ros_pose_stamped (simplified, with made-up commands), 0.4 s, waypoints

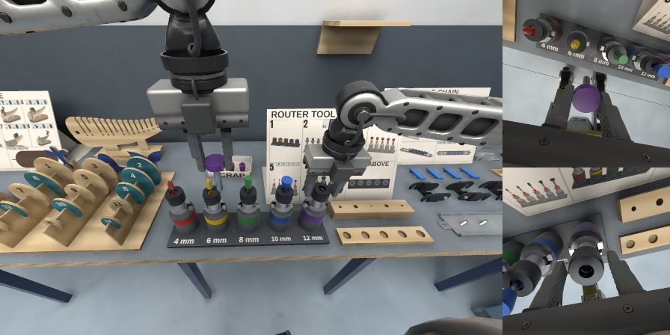R 348 -239 153, 1 0 -100, -21 -98 0, 54. L 345 -4 287, 0 0 -100, -14 -99 0, 33. Base. Camera 122 -18 463, 73 -16 -66, -21 -98 0
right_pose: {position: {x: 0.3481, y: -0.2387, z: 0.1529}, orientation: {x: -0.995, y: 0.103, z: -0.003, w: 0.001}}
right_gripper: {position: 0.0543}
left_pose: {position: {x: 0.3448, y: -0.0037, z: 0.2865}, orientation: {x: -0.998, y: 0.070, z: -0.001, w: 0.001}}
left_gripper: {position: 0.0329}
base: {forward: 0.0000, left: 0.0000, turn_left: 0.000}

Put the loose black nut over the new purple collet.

right_pose: {position: {x: 0.3480, y: -0.2390, z: 0.1531}, orientation: {x: -0.948, y: -0.318, z: -0.003, w: 0.002}}
left_pose: {position: {x: 0.3446, y: -0.0038, z: 0.2876}, orientation: {x: -0.997, y: 0.075, z: -0.001, w: 0.001}}
left_gripper: {position: 0.0229}
base: {forward: 0.0000, left: -0.0001, turn_left: 0.000}
